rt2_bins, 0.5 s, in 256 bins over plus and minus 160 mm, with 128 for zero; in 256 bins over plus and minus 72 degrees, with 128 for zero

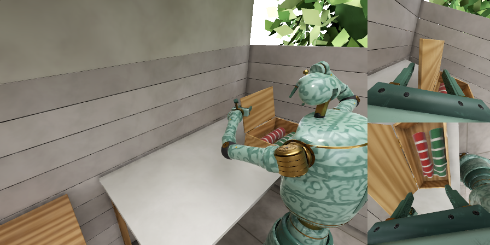R 319 -380 383, 33 16 -93, -94 4 -33, 80. L 588 -219 303, 29 -95 -5, -95 -30 9, 70. Base. Camera -126 902 827, 71 -55 -44, -64 -77 -5

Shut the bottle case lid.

0 128 128 128 128 128 128 70 89 128 127 132 102 99 93 128 128 128
